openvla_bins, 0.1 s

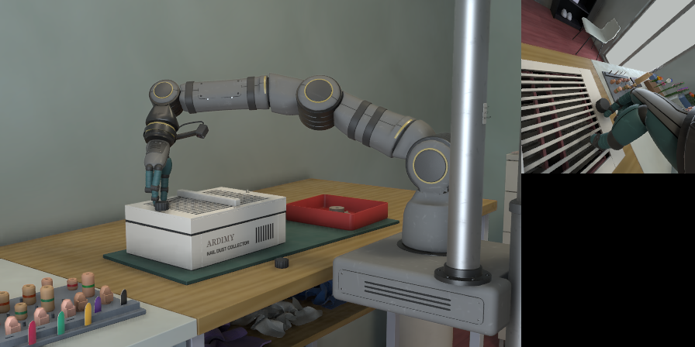R -197 50 1390, 1 99 15, -18 15 -97, 24, tips 12 12 104, 13 59 105, 5 36 62. Base. Camera 385, -1 -99 -15

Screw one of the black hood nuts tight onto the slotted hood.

129 128 130 128 128 128 74 128 128 128 128 130 128 128 128 128 128 128 128
